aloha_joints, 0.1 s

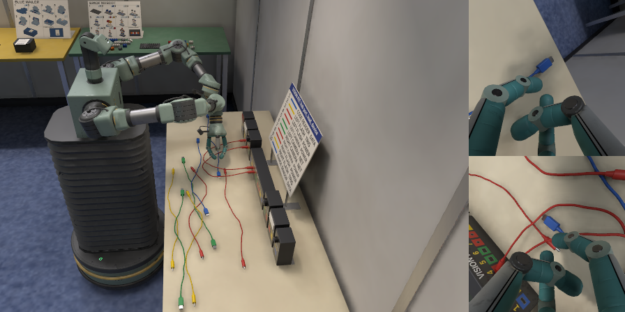R joints 105 13 -119 84 -129 121 113, 544 -187 82, 1 -57 -82, -2 82 -57, 24, tips 0 28 103, 13 8 147, -14 8 147. L joints 106 21 -120 90 -131 122 113, 532 247 85, -2 57 -82, -2 82 57, 23, tips 0 -29 102, 13 -7 146, -13 -8 147. Torso joints 295. Base. Camera 403 -1556 1127, 12 79 -60, 99 -13 4
[1.851, 0.373, -2.090, 1.569, -2.292, 2.133, 1.966, 0.16, 0.000, -0.029, 0.102, 0.013, -0.007, 0.146, -0.013, -0.008, 0.147, 1.832, 0.224, -2.079, 1.466, -2.252, 2.120, 1.969, 0.17, 0.000, 0.028, 0.103, 0.013, 0.008, 0.147, -0.014, 0.008, 0.147, 0.295, 0.000, 0.000, 0.000]

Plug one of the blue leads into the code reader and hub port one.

[1.850, 0.389, -2.090, 1.575, -2.295, 2.125, 1.965, 0.16, 0.000, -0.028, 0.103, 0.013, -0.008, 0.147, -0.014, -0.008, 0.147, 1.833, 0.207, -2.080, 1.456, -2.250, 2.127, 1.968, 0.17, 0.000, 0.028, 0.102, 0.013, 0.008, 0.147, -0.013, 0.008, 0.146, 0.295, 0.000, -0.002, -0.001]
